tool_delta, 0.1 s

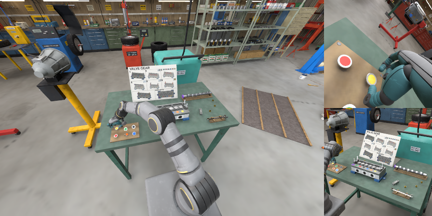R -320 628 448, -1 100 0, -100 -1 -4, 22, tips 14 15 90, 14 63 91, 5 37 62. Base. Camera 652, 0 70 72, 100 0 0

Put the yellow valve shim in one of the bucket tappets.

R500500510500500500494t500504500i500495500m500500499 B500500500
